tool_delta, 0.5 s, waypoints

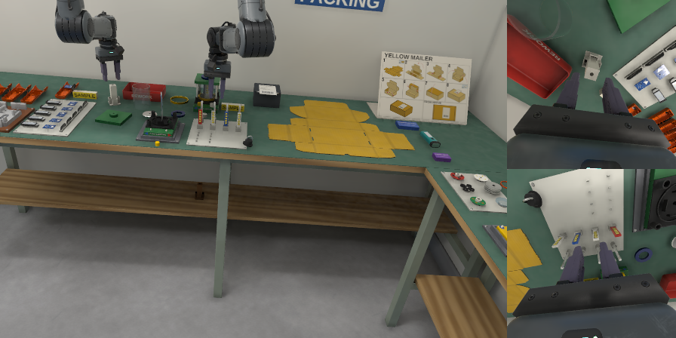R -91 549 1442, 0 100 0, -100 0 0, 30. L -540 585 1638, 0 100 0, -81 0 -58, 42. Base. Camera 1501, 4 51 86, 100 -9 0

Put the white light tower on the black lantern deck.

R500500500 L504500543500500514500
